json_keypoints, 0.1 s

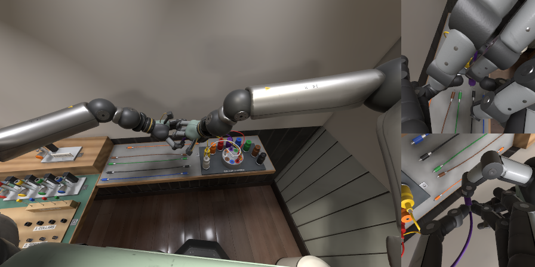R 524 99 1080, 42 51 -75, 5 81 58, 0, tips 0 -7 144, 23 48 152, 0 11 148, -23 50 150. L 532 115 1057, 21 -75 -62, -97 -22 -5, 23, tips 0 26 130, 23 -93 137, 0 -14 131, -23 -87 140. Base. Camera 135 8 1513, 69 6 -72, 8 -100 0
{"right": {"points": [473.7, 37.5, 1170.2, 523.4, 90.8, 1074.4, 524.4, 107.0, 1086.0], "thumb": [0.0, -6.8, 143.7], "index": [23.0, 48.2, 152.2], "middle": [0.0, 10.7, 147.6], "ring": [-23.0, 50.4, 150.4]}, "left": {"points": [507.0, 205.8, 1132.4, 511.4, 110.7, 1056.3, 552.8, 120.2, 1058.6], "thumb": [0.0, 25.8, 129.8], "index": [23.0, -92.6, 137.3], "middle": [0.0, -14.5, 131.5], "ring": [-23.0, -87.1, 140.4]}, "base": [0.0, 0.0, 0.000]}

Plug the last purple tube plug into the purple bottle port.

{"right": {"points": [473.7, 37.3, 1170.1, 523.4, 90.6, 1074.3, 524.4, 106.8, 1085.9], "thumb": [0.0, 12.8, 132.6], "index": [23.0, 47.9, 152.2], "middle": [0.0, -24.1, 126.5], "ring": [-23.0, 50.0, 150.4]}, "left": {"points": [507.1, 206.0, 1132.3, 507.6, 110.1, 1055.9, 556.7, 121.4, 1058.7], "thumb": [0.0, 26.8, 128.8], "index": [23.0, -101.6, 130.3], "middle": [0.0, -20.5, 130.4], "ring": [-23.0, -100.1, 131.4]}, "base": [-0.1, 0.0, 0.000]}
